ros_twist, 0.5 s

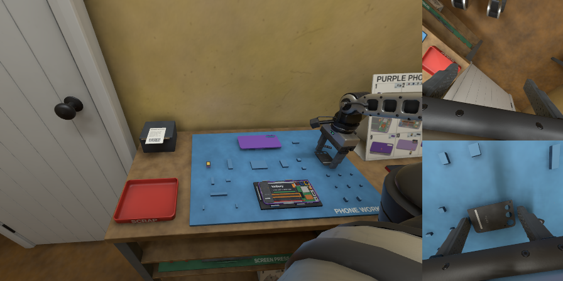R 251 -648 27, 0 0 -100, 85 -52 0, 79. L 300 150 305, 0 0 -100, 0 100 0, 110. Base. Head -35 39. Camera 110 -49 477, 63 -44 -64, -57 -82 0

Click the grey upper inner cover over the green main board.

right_twist: {linear: {x: 0.000, y: 0.000, z: 0.005}, angular: {x: 0.00, y: 0.00, z: 0.00}}
right_gripper: {position: 0.065}
left_twist: {linear: {x: 0.000, y: 0.000, z: 0.000}, angular: {x: 0.00, y: 0.00, z: 0.00}}
left_gripper: {position: 0.110}
cmd_vel: {linear: {x: 0.000, y: 0.000}, angular: {z: 0.000}}
head: {pan: 0.00, tilt: 0.00}
